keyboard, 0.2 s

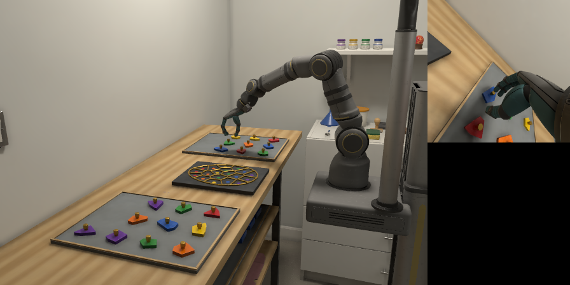R 63 418 1568, 1 100 0, -88 1 47, 32, tips 13 17 104, 20 62 105, 5 61 105. Base. Camera 512, -1 28 96, 100 2 0

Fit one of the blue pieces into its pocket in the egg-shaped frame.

> a17 f20 w16 e1
